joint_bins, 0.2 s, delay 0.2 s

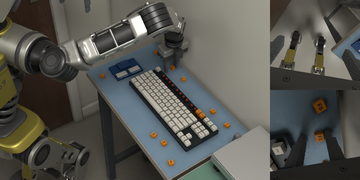R joints -55 136 15 86 -53 49 -51, 465 -397 14, 1 0 -100, 88 -47 0, 36. L joints 102 13 -82 92 103 -101 80, 404 -3 206, 0 0 -100, 0 -100 0, 110. Torso joints 389. Base. Camera -493 -780 1025, 58 33 -75, 50 -87 0

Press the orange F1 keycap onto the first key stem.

129 128 128 129 128 128 128 24 128 128 128 128 128 128 128 255 128 128 128 128
